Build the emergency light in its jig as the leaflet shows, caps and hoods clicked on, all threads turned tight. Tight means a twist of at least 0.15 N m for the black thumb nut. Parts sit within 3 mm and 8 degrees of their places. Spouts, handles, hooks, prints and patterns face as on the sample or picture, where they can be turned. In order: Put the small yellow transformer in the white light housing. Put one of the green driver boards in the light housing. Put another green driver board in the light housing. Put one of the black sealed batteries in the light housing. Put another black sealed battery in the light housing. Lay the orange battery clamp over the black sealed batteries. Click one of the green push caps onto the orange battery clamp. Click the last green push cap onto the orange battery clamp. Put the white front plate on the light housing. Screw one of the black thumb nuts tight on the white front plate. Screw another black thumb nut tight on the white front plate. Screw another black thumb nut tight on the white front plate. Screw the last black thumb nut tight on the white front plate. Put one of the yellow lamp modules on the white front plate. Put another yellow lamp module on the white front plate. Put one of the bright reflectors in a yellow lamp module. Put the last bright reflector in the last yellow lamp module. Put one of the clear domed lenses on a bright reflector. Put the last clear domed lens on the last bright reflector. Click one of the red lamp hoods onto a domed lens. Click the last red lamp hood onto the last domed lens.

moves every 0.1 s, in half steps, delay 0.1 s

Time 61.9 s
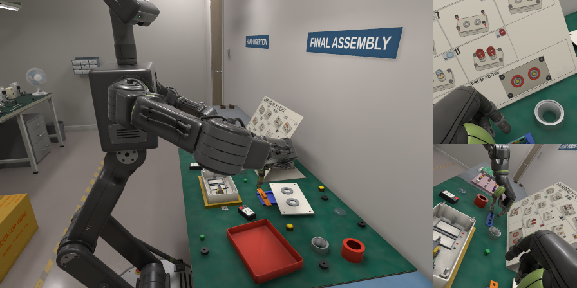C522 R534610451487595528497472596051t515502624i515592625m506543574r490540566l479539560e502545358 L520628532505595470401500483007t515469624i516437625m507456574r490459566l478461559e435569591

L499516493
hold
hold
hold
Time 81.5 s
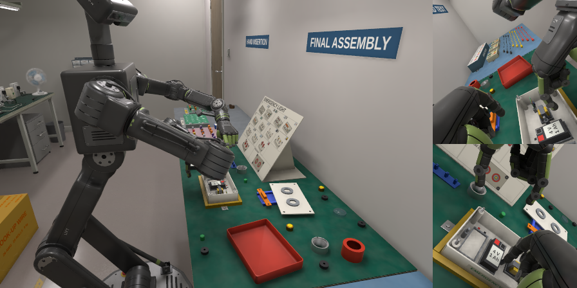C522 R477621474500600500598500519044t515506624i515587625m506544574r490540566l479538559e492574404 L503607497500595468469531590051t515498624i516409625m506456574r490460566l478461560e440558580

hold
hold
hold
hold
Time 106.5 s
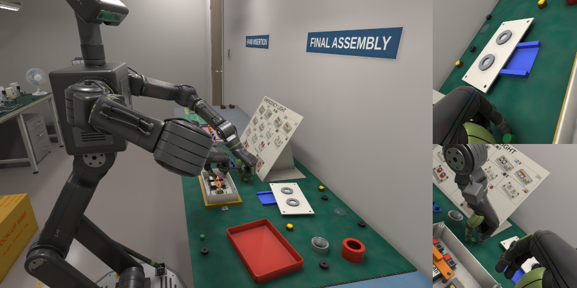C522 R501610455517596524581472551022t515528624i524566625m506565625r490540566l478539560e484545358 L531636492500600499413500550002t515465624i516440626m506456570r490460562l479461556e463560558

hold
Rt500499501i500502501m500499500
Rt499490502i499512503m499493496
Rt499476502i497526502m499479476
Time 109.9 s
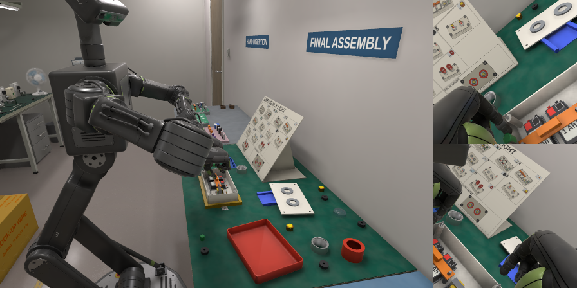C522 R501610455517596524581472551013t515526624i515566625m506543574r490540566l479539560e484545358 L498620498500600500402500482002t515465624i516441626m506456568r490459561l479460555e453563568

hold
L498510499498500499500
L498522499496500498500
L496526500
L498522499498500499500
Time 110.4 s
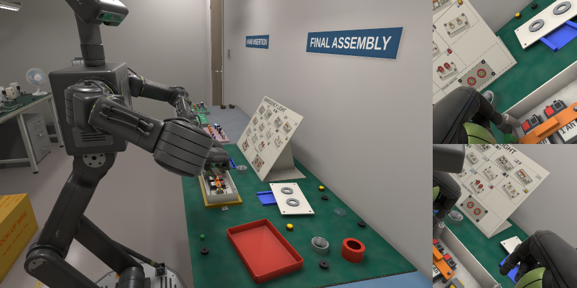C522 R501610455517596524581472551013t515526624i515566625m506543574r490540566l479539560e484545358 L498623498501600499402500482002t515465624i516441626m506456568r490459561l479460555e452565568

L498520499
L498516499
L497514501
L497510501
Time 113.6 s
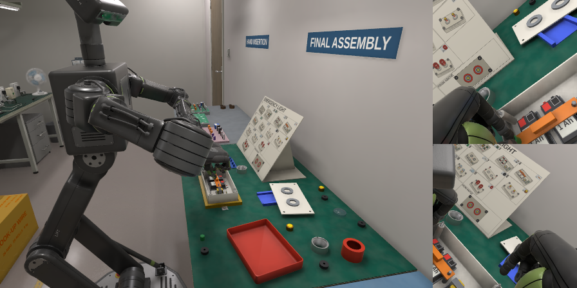C522 R501610455517596524581472551013t515526624i515566625m506543574r490540566l479539560e484545358 L498625498500600500402500482000t515461625i517448626m507457574r490460566l478461559e452565567

L497508501t501492497i502509497m500500498r500499498l501500499
L497514501m500500497l501500498
L496518500r500500497
L493522501m500500498r500500498l500500498
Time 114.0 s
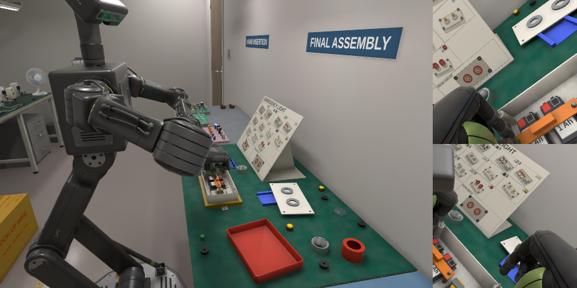C522 R501609454517595524581472551013t515526624i515566625m506543574r490540566l479539560e484545358 L498626498501600499402501482000t516460624i517449625m507456572r490459564l479461558e452566567

L492526503t500492497i500509497m500500498r500500498
L491530505t501491497i501510496
L491534505t501490497i502511496m500500498r499499498l500499499
L489538504t501489496i502512495m500500498l500499498
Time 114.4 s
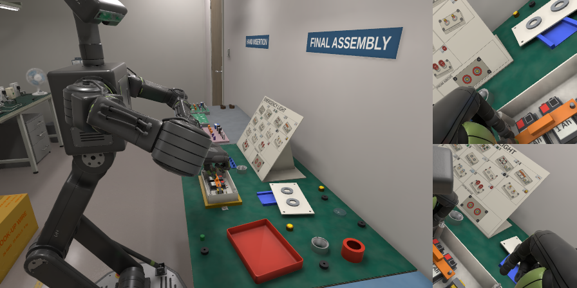C522 R500609454517595524581472551013t515526624i515566625m506543574r490540566l479539560e484545358 L498626498502600499402502483000t515460624i517450625m507456570r490459562l479460556e452566567

Lt501488496i502513495r500499498
Lt501487495i502514494m500500498r500499498
L493528506t502486495i503516493l500500499
L493518506
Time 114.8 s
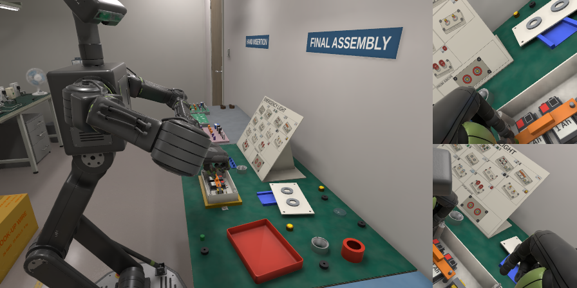C522 R500609454517595524581472551013t515526624i515566625m506543574r490540566l479539560e484545358 L498626498502600499402502483000t514459623i517449626m507456567r490458560l478459554e452566567

L495506507t503484494i504518492m500499498r500500498l500500498
L496496505t502483494i503520492
L496490505t502482493i504520491m500499498r500499498l501499498e506488501
L495488502
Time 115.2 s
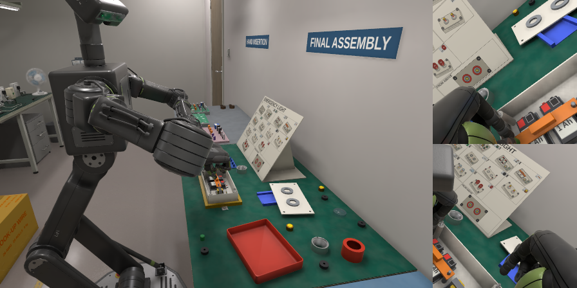C522 R501610455517596524581473551013t515526624i515566625m506543574r490540566l479539560e484545358 L498626498500600499402500482000t514459624i517450625m507455565r490458558l478459552e452565567

Lt502487496i501511496
R497498501 L498494499t504478491i504520490
Li504521490m500500499r500500499
Lt503481493i503518492
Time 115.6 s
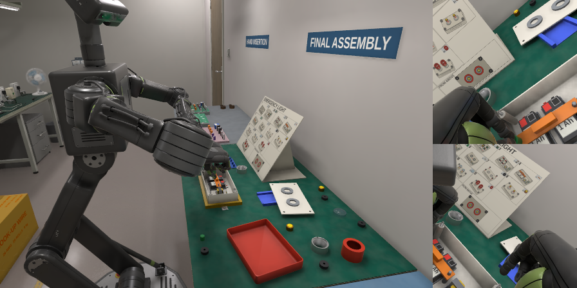C522 R501610455517595524581472551013t515526624i515566625m506543574r490540566l479539560e484545358 L498624498500600499402500482000t514459624i517450625m507455564r490457557l479458552e452564567

Lt504478491i504520490l499500500
L497498501t503486494i502512494m500501502r500501502l500501501
Lt502502498i499496499m500501507r500503504l501502503
Lt501513500i498485501m500501508r500501505l501501504
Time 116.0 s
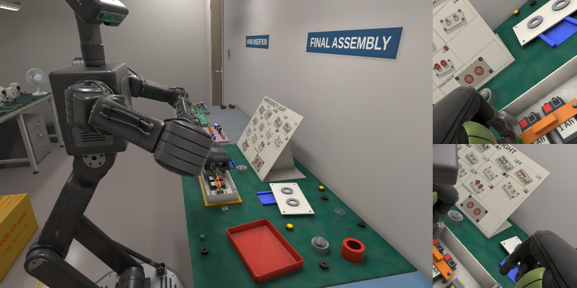C522 R501610455517596524581472551013t515526624i515566625m506543574r490540566l479539560e484545358 L498624498500600500402500482000t514458624i518449625m507456565r490458558l478459552e452564568

Lt500515501i498485501m499501508r500501504l500501506
L499502502t500512501m499500505l500501505
L497506501i499496500r500500502
L498510499t501501500r500500502
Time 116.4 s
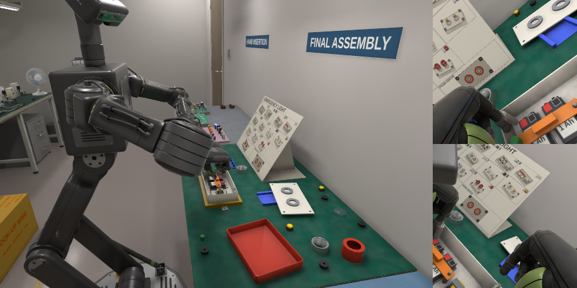C522 R501610455517596524581472551013t515526624i515566625m506543574r490540566l479539560e484545358 L498625499500600500402500482012t514472624i516434626m506457574r490460562l478461558e452565568

L498512499r500500502
L498512499r500500502
L498512499r500500502
L498508499
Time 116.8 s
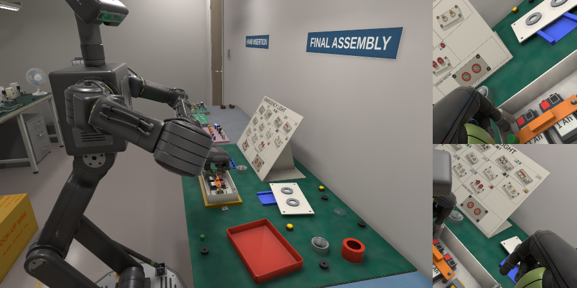C522 R501610455517596524581472551013t515526624i515566625m506543574r490540566l479539560e484545358 L498628498500600500402500482012t515472624i515434626m506456574r490460565l479461559e452566567

hold
hold
L497498501
Lt500496500i500506500
L499500502
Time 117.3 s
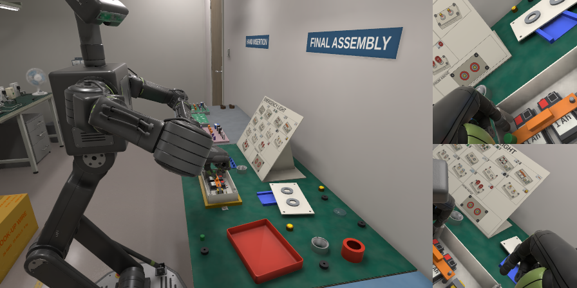C522 R501610455517596524581472551013t515526624i515566625m506543574r490540566l479539560e484545358 L498629498500600500402500482011t515472624i515435626m506456574r490460566l479461559e452567567

Lt500496500i500506500
L497500501t500497500i501506500
Lt500497500i501506500
Lt500497500i500501499
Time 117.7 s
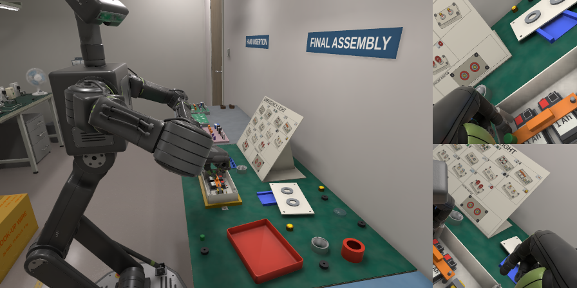C522 R501610455517596524581472551013t515526624i515566625m506543574r490540566l479539560e484545358 L498629499500600500402500482004t515467624i516441627m506456574r490460566l479461559e452567567

Lt500501500i500503499
Lt500497499i501509497m500500499
Lt500492498i502514496m500500497r500500497l500499498
L498496499t501489497i503517495l501500497
L496494498m501500497r500500497l501499497
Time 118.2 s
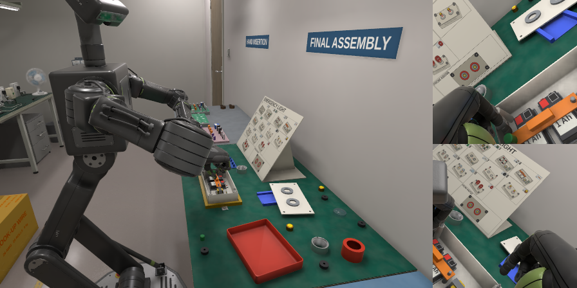C522 R501610455517596524581472551013t515526624i515566625m506543574r490540566l479539560e484545358 L498629499500600500402500482002t515466624i516442626m506456573r490460564l478461558e452567567

L496492498m501500497r500500497l501499498
L496492498m500500497r500500497l501500498
Lm500500497r500500497l500500498
Lm500500497r500500497l500500498
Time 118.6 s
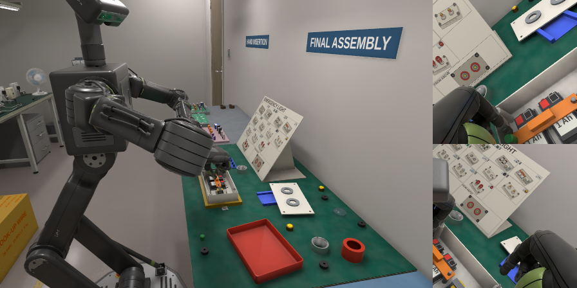C522 R501610455517596524581472551013t515526624i515566625m506543574r490540566l479539560e484545358 L498628499500600500402500482002t515466624i516442627m506456569r490460561l479460555e452567567

hold
Lm500500497r500499497l500499498
R497498497 Lt501492498i502511496r500499499
R492494483497502501500 Lt500497499i500504499m500500501r500500501l501500500
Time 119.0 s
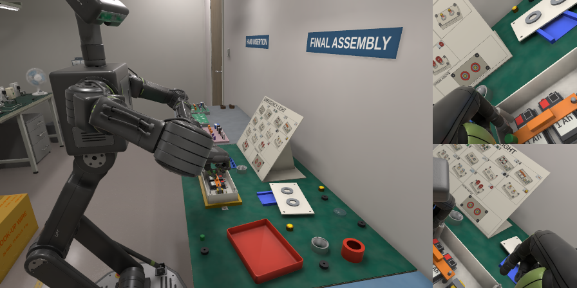C522 R501610455517596524581472551013t515526624i515566625m506543574r490540566l479539560e484545358 L498628499500600500402500482002t515466624i516442627m507456566r491459558l479460553e452567567

R489494465496502505500 L496498498t500501500i500499500l500501501
R491508440492502508500 L496500498t500503500i499497500
R491524420488502508500e448482443 Lt500505500i500496499l500500501
R488534408487502510500e438484443 Lt500506500i499492498m500500502r500500502l500500502
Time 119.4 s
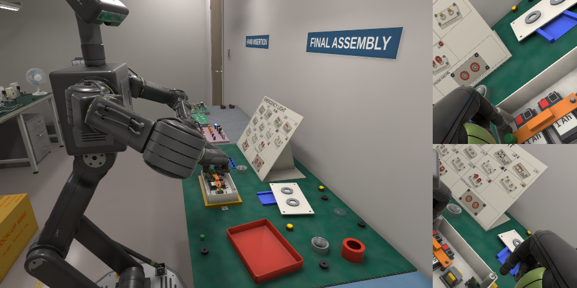C522 R499611445514597520583478551013t515526624i515566625m506543574r490540566l479539560e476543349 L498629498500600500402500482006t515468624i516439627m507456567r491460559l479460553e452567567

R480540404486502512500e425494437 L499494502t500502500i499493498m500500505r500500504
R471542405486502512500e413506439 L499478502501500498500i499497499m500500505
R465540409487502510500e414504448 L498462504498502495500i500501500m500501504r499500504l500500502
R461540414487502510500e422498460 L495458507494510489500m500500502
